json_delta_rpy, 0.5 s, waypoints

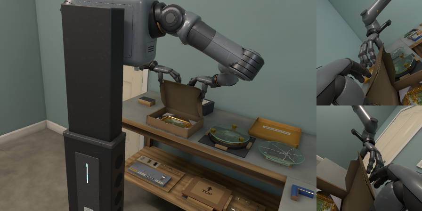R 447 -258 210, 22 40 -89, 43 78 45, 89, tips 17 -7 123, 28 99 124, 6 99 124, -17 99 121. L 494 -100 209, 3 -44 -90, -6 89 -44, 90, tips 18 7 124, 28 -98 125, 6 -99 124, -17 -99 121. Base. Camera -837 -493 622, 88 30 -36, 35 -93 7

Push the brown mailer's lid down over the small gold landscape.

{"right": {"position": {"x": -41.5, "y": 12.4, "z": -28.4}, "rotation": {"roll": 1.3, "pitch": -1.5, "yaw": 8.6}, "grip": 0.77, "thumb": {"thumb_x": 2.4, "thumb_y": 8.5, "thumb_z": 2.2}, "index": {"index_x": -0.2, "index_y": 0.0, "index_z": 0.1}, "middle": {"middle_x": 0.0, "middle_y": -0.1, "middle_z": 0.0}, "ring": {"ring_x": 0.1, "ring_y": -0.3, "ring_z": 0.2}}, "left": {"position": {"x": -46.0, "y": 6.0, "z": -28.9}, "rotation": {"roll": -2.5, "pitch": -0.9, "yaw": -8.7}, "grip": 0.76, "thumb": {"thumb_x": -0.2, "thumb_y": -9.4, "thumb_z": 0.8}, "index": {"index_x": 0.1, "index_y": 0.0, "index_z": 0.0}, "middle": {"middle_x": 0.0, "middle_y": 0.3, "middle_z": 0.0}, "ring": {"ring_x": -0.1, "ring_y": 0.2, "ring_z": 0.0}}}
